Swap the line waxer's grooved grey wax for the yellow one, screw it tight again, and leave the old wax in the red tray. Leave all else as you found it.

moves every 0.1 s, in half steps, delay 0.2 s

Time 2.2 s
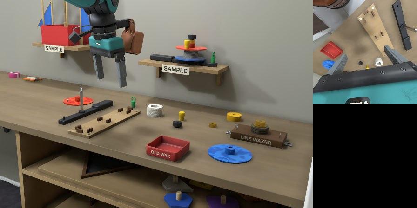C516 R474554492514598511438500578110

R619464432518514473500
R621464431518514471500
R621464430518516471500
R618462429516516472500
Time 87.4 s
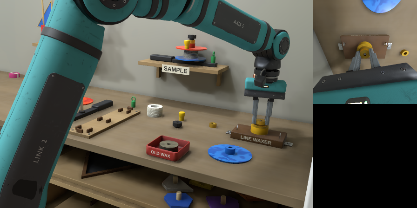C516 R582581491500600500406500535025

R497496500500630500500
R498496499500630500500
R498496499500628500500
R498496499500628500500
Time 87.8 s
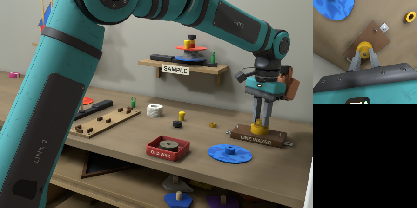C516 R582581491500600500459500591025

R498496500500628500500
R498496500500628500500
R498496499500630500500
R497496499500630500500
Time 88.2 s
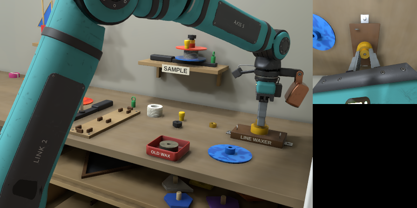C516 R582581491500600500535500594025

R497496500500630500500
R497496500500628500500
R498496499500628500500
R498494499500628500500
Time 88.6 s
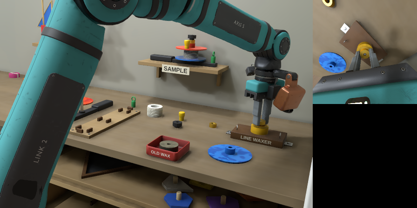C516 R582581491500600500587500550025

R498494500500630500500
R498494500500626500500
R498494501500594500500
R498494501500550500500
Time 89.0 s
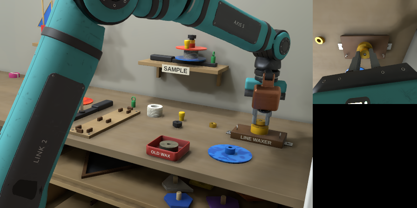C516 R582581491500600500593500464025

R497494499500518500500
hold
hold
R499494498500500500516
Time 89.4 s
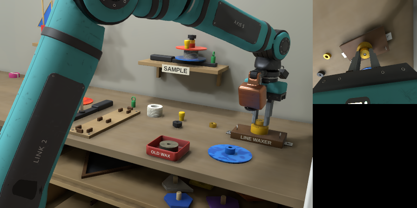C516 R582581491500600500578500437025

hold
hold
hold
R498500501500496500500
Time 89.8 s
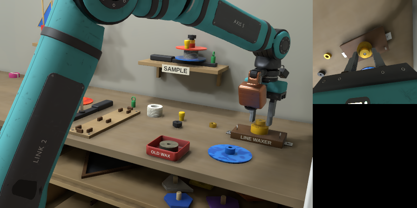C516 R582581491500600500577500437041

R497498500500464500500
R497498500500422500500
R499498498500388500500
R499498498500374500500
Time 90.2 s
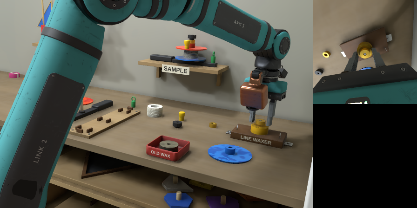C516 R582581491500600500581500441041

R498498501499372498500
R498496500500372498500
R498496500500372498500
R498496499500372500500
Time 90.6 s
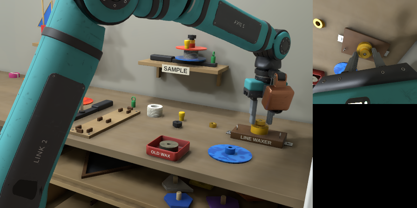C516 R582581491500600500598500518041

R498498499500372500500
R498498499500370500500
R499498498500370500500
R497498499502372499500
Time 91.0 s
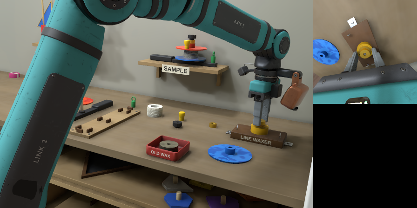C516 R582581491500600500557500582041

R497498499502372499500
R498496498502372500500
R498496500500370500500
R498496499500372500500
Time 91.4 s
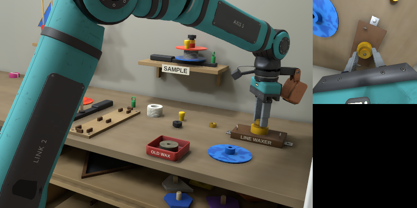C516 R582581491500600500483500598041

R498498499500372500500
R498498499500372500500
R499498498500370500500
R500498500500370500500
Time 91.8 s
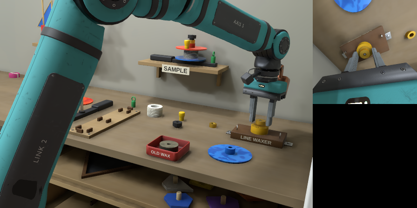C516 R582581491500600500418500557041

R498496501500372500500
R498496500500372500500
R498496500500372500500
R499498498500372500500
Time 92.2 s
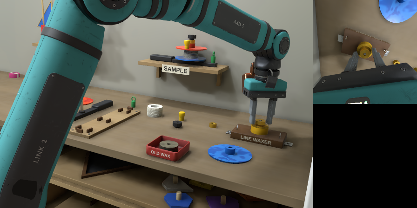C516 R582581491500600500400500492041

R498498499500372500500
R498498499500370500500
R499496498500370500500
R499498498500374500500
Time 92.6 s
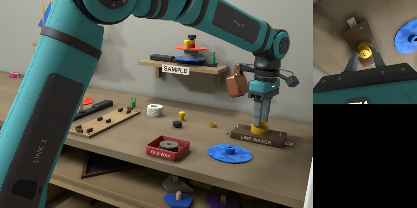C516 R582581491500600500443500418041

R498498501500408500500
R498498500500450500500
hold
hold
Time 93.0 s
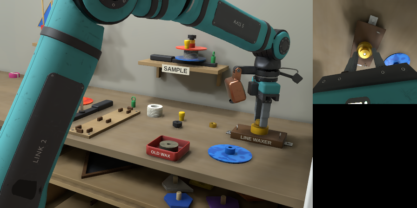C516 R582581491500600501507501400041

R498496500500500500500
hold
R498498500500500500460
hold
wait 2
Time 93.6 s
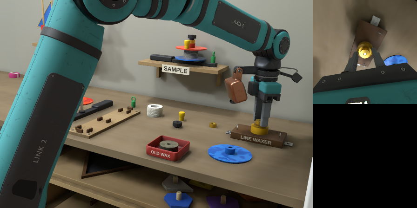C516 R582581491500600500510500401033

R498498500500502500500
R498498500500536500500
R498498500500578500500
R498498500500612500500
R498498498500624500500
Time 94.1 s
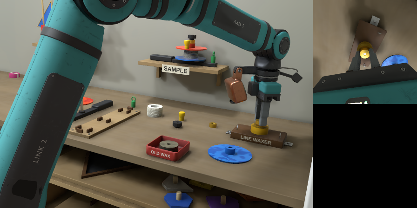C516 R582581491500600500505500400025

R499498498500628500500
R499498498500628500500
R499498498500628500500
R498498499500628500500
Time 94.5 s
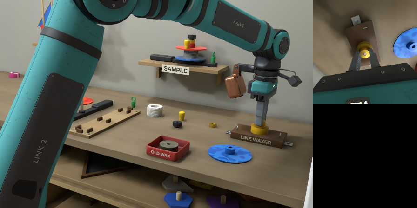C516 R582581491500600500447500415025

R498498499500630500500
R498498499500630500500
R498498500500630500500
R498498498500628500500
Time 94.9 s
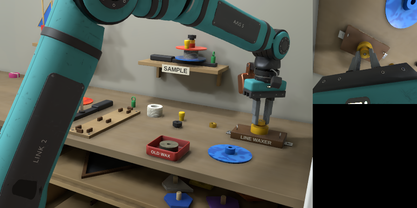C516 R582581491500600500401500487025

R498498499500628500500
R497498499500628500500
R497498500500630500500
R498498499500630500500
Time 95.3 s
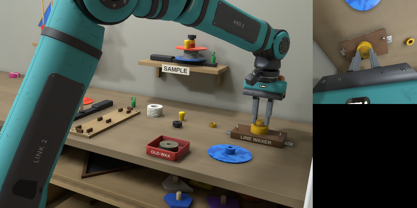C516 R582581491500600500421500561025

R498498499502630501500
R498498499500628500500
R498498500500628500500
R498498498500628500500
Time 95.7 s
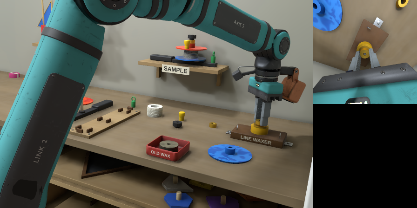C516 R582581491500600500487500599025

R498498499500630500500
R497498499500630500500
R497498500500628500500
R497498500500628500500
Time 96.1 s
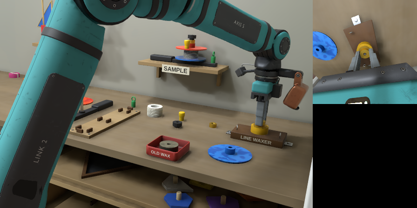C516 R582581491500600500553500585025

R497498501500628500500
R498498499500630500500
R498498500500630500500
R498498500500626500500
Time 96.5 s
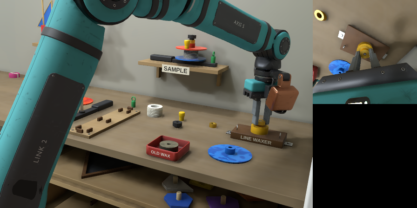C516 R582581491500600500599500513025

R498498501500594500500
hold
hold
R497498500500504500500
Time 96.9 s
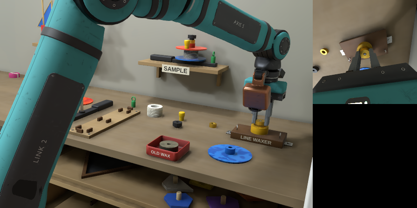C516 R582581491500600500582500443025

hold
hold
R499498498500500500516
hold
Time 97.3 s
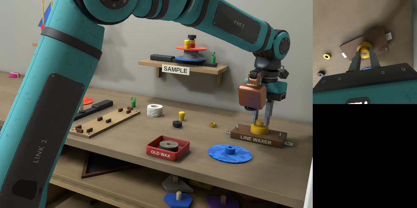C516 R582581491500600500577500437025

hold
hold
R498496501500496500500
R498496501500464500500
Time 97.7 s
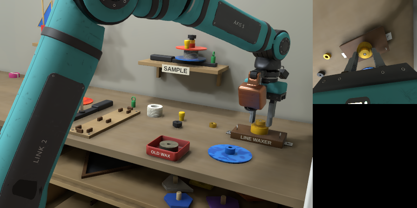C516 R582581491500600500577500437041

R497498500500422500500
R499498498500388500500
R499498498500376500500
R497496499500372500500
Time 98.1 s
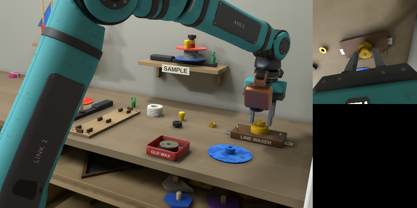C516 R582581491500600500588500453041

R498498500500372498500
R498498500500370498500
R498498499501370498500
R498496499500372500500
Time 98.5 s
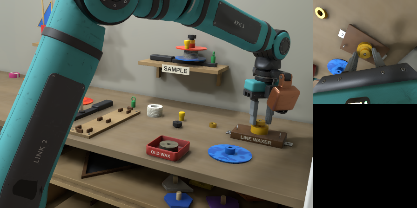C516 R582581491500600500593500536041

R498496499500372500500
R499496498500372500500
R497498499502370499500
R497498499502372499500
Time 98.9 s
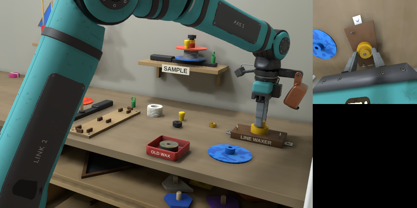C516 R582581491500600500540500592041

R498498500500372500500
R498496500500372500500
R498496499500370500500
R498496499500370500500
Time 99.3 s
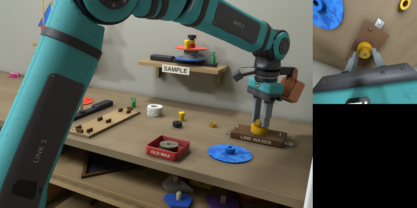C516 R582581491500600500464500593041

R498498499500372500500
R499498498500372500500
R499498498500372500500
R499496498500372500500
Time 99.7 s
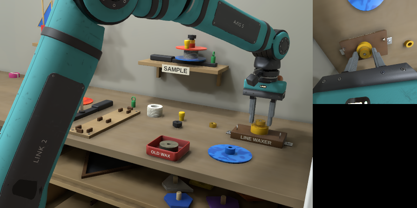C516 R582581491500600500408500540041

R498498500500372500500
R498498500500372500500
R498498499500370500500
R498496499500370500500
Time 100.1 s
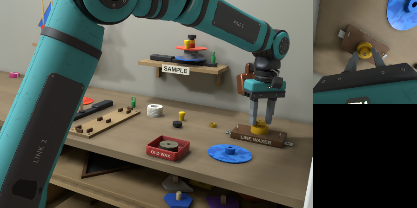C516 R582581491500600500404500473041

R498496499500370500500
R499496498500372500500
R500498500500374500500
R498498501500408500500
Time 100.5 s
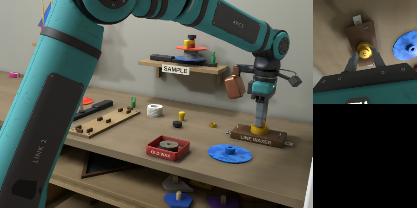C516 R582581491501600500451501413041

R498498500498450500500
hold
R498498500500496500500
hold
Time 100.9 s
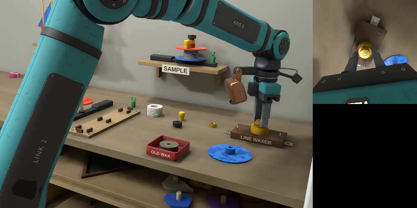C516 R582581491500600500510500400041

hold
R498496498500500500460
hold
hold
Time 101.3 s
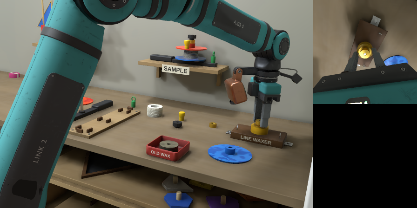C516 R582581491500600500511500401041

hold
R498496500500504500500
R498496500500536500500
R498496500500576500500
R498496500500608500500
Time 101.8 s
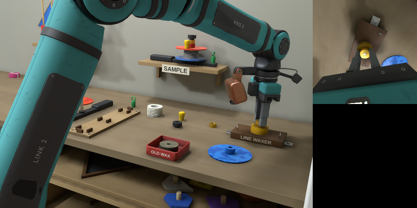C516 R582581491500600500509500400025

R498496500500622500500
R499496498500626500500
R499496498500626500500
R499496498500626500500
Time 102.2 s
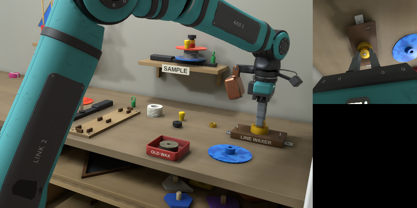C516 R582581491500600500448500414025

R499496499500626500500
R498496499500626500500
R498496499500626500500
R498496498500626500500
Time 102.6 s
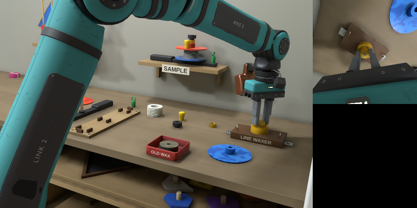C516 R582581491500600500403500475025

R498496498500628500500
R498498498500628500500
R497498499500626500500
R497498500500626500500
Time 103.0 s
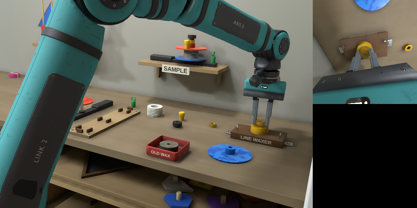C516 R582581491500600500413500549025

R499498499500626500500
R497498498500626500500
R498498499500624500500
R498498500500604500500
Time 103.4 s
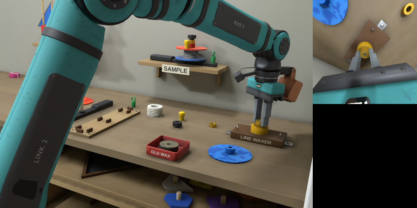C516 R582582491500600500472500596025

R498496500500580500500
R498496498500558500500
R498496499500550500500
R497496499500548500500
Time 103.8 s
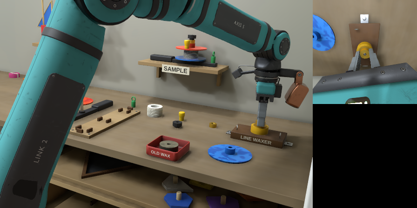C516 R582582491500600500531500595025

R497496499500546500500
R497496499500546500500
R497496499500546500500
R497496500500534500500
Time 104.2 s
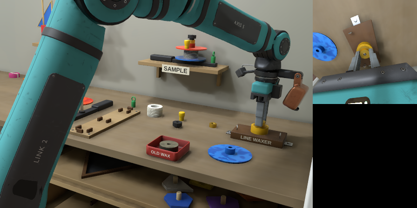C516 R582582491500600500557500582025

hold
R497496500500508500500
hold
hold
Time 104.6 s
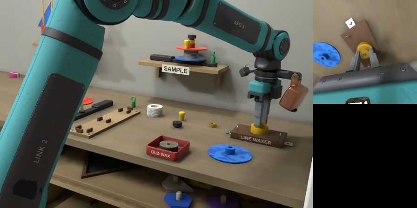C516 R582582491500600500570500571025

R497496500500504500523
hold
hold
hold
R499496499
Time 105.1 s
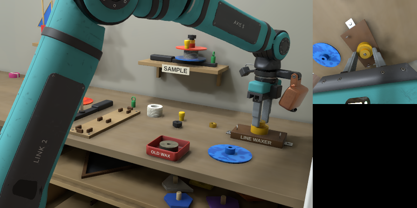C516 R582581491500600500571500570048

R499474499
R497444497501498499500
R477422483497484494500
R454416467491464486500
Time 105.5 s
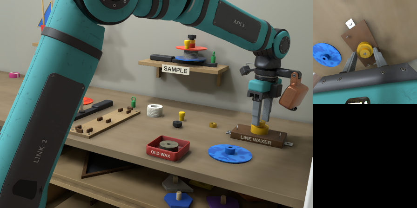C516 R582581491500600500572500570048

R427424448485444479500
R414434440484432472540
R405442435485426469540
R404444435489422467540
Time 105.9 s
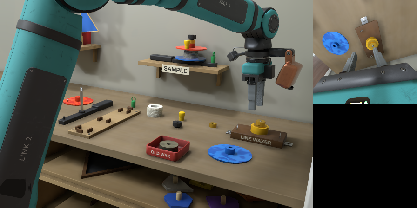C516 R576568486507600496558499581048

R404444436493422466532
R404444438497422466500
R402444442501424465500
R400444443503424466500
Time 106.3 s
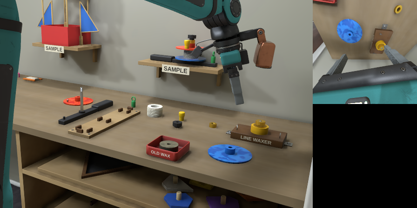C516 R558557474531595499509499600110

R403444445507426466500
R405446447510428470500
R418454456513438475500
R436462466511452481500
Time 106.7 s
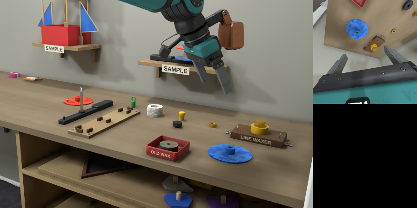C516 R543548465545588515468500595110

R461476479507470488500
hold
hold
hold
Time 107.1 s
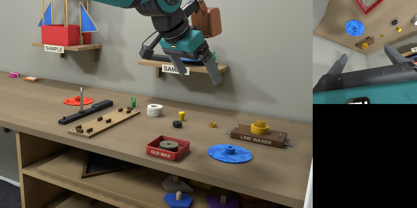C516 R530541459548580536439500579110

hold
hold
hold
hold
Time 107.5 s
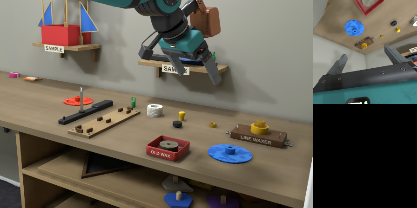C516 R530541459548580537439500579110

hold
hold
hold
hold
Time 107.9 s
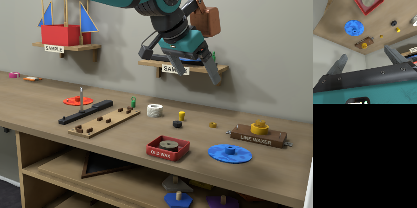C516 R530541459548580537439500579110

done
